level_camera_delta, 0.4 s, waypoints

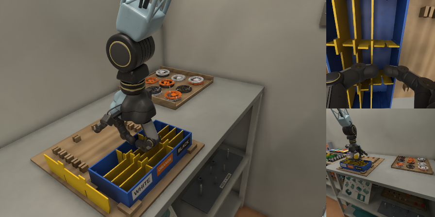R -99 407 528, -8 99 6, -80 -10 59, 7, tips 0 -16 156, 30 125 157, 0 15 160, -30 125 157. Base. Camera 1339, -3 49 87, 100 5 0

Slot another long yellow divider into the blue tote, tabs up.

R496474499500504500503t500497504i500500500m500500500r500499501
